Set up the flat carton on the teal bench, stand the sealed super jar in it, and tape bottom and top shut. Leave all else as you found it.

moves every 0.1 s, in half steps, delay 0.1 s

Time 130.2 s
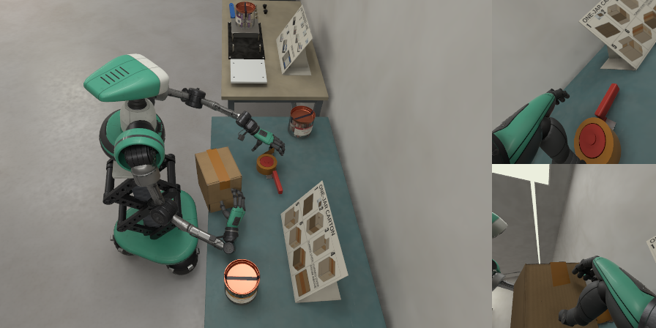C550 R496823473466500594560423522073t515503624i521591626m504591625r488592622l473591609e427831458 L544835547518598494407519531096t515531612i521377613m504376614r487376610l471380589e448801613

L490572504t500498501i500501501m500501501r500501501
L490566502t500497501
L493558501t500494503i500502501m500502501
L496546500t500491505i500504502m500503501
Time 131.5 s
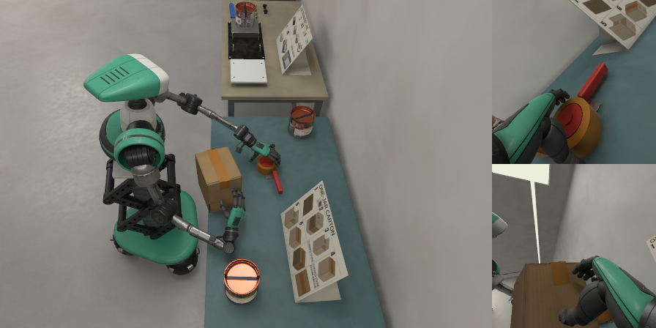C550 R496823473466500594560423522073t515503624i521591626m504591625r488592622l473591609e427831458 L542854548518598494407519531096t515528613i521377613m504377615r487377611l471381590e444808611

hold
L500500500
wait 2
Lt500495504i500505504m500506504r500505504l501504504
hold
Lt500496503i500505504m500506504r500505504l501504504
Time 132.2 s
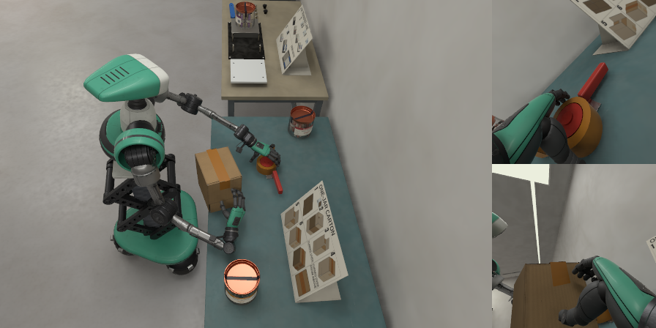C550 R496823473466500594560423522073t515503624i521591626m504591625r488592622l473591609e427831458 L543854548518598494407519531096t515524617i521381616m504382619r487381614l472384594e444808611

Li500504502m500505503r500505504l500505504
Li500501500m500501500r500506503l500505504
Lt500499500r500506504l500505504
Lt500497501m500499499r500506503l500505504
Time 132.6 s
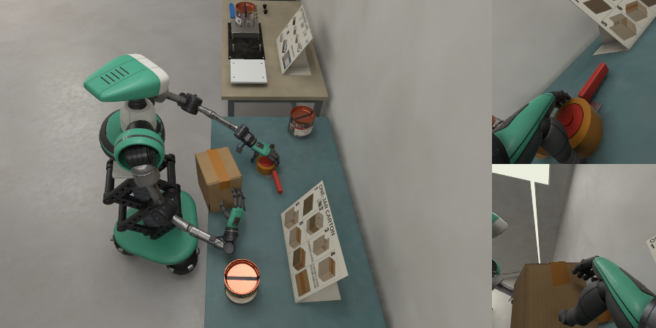C550 R496824473466500594560423522073t515503624i521591626m504591625r488592622l473591609e427831458 L543854548518598494407519531096t515523617i521382616m504384619r487387618l472389598e444808611

Lt500495502i500499500r500505503
Lt500496502r500501500l500506504
Lt500497502l500506504
Lt501498502
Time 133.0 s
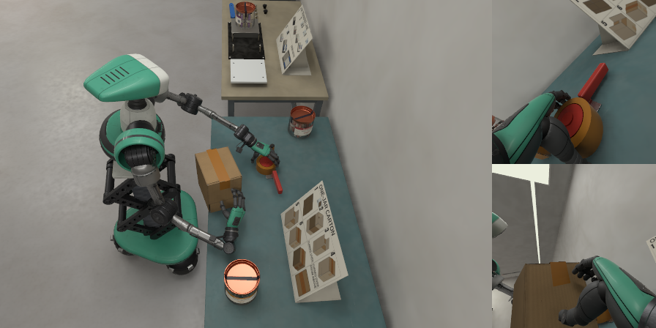C550 R496824473466500594560423522073t515503624i521591626m504591625r488592622l473591609e427831458 L543854548518598494407519531096t515519619i521381616m504383619r487388619l472396603e444808611

Lt501496503l500503502
Lt500495503l500503502
Lt500493503l500503502
Lt500493502l500504502
